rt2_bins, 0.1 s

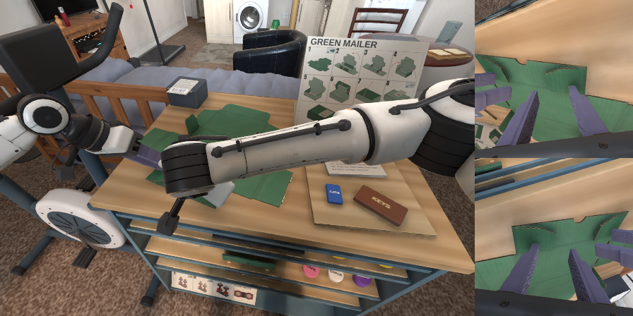R 479 119 34, 60 14 -79, 33 85 41, 50. L 520 226 33, 35 -50 -79, 32 86 -40, 50. Base. Head 5 44. Camera 150 7 431, 72 6 -69, 9 -100 0

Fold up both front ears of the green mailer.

0 128 128 135 125 129 128 128 128 128 135 130 127 129 127 128 128 128 128 128
